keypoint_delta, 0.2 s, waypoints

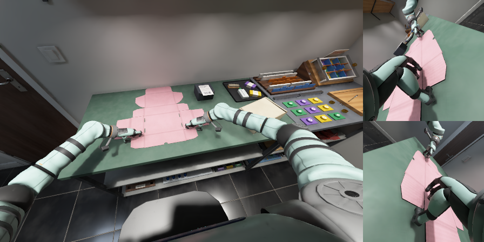R 73 588 421, -20 98 2, -98 -20 6, 31, tips 13 9 91, 13 70 91, 6 37 62. L -251 588 354, 18 98 9, -87 20 -44, 31, tips 12 -9 91, 13 -70 91, 5 -37 62. Base. Head -11 47. Camera 591, 1 77 64, 100 -1 0

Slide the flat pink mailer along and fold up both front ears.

R494501498504501500495498500t500500500i500500500m500500500 L505502501498501498506498502t500500500i500500500m501500500 B500500500 E500500
